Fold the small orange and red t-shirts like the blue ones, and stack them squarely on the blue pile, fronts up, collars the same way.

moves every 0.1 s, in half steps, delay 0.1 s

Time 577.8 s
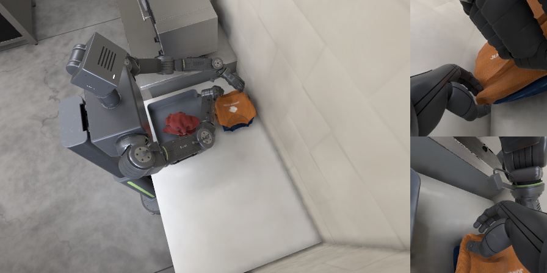C567 R501785436506600504532495595026t513520604i518559605m503558605r489557602l476559592e484724340 L535784449545589499438532572027t512480605i517440605m504441605r490443602l476441592e436728448

Ri500499500 L498490500t500499500
hold
R499498498 Li500501500
hold
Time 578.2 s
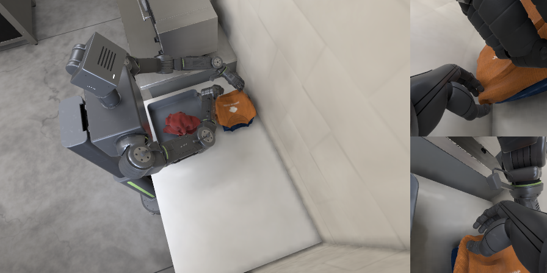C567 R501783436506600504532495595023t513521605i518557605m503557605r489557602l476559591e486722340 L535783449545589499438532572023t512478604i518442606m503443605r489443602l477441592e435727449

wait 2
R499486498 L497484497
R499470498 L495470497
R499450498e522480493 L492450498
R499434496e535466492 L490434500
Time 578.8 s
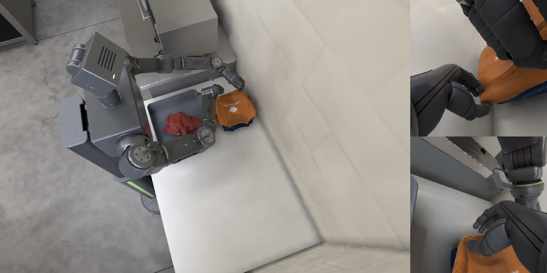C567 R501781436506600504532495595023t513521604i518557605m503557605r489557602l476559591e487721339 L535781449545589499438532572023t512478604i518443606m503443605r489443602l477441592e433727451

R498424493502504499500e538462487 L489424502499502504500
R497420489504508499500e535466482 L487420503500504508500
R495422478505512497500 L487424503500508510500
R496424466505514495500 L485428502501510513500e502456533
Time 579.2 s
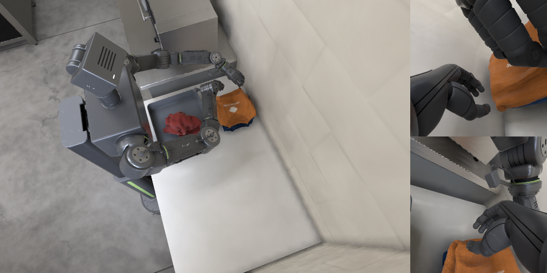C567 R501771436506600504533494594023t513521604i518557605m503557605r489557602l476559591e491717337 L534771450544590499438531572023t512478604i518443606m503443605r489443602l477441592e430724455

R497430454505516495500 L487434503499510512500
R497436446505516495500 L486438505499510514500
R496442439505514497500 L486444505499508514500
R494450433505512497500 L486450505499508512500
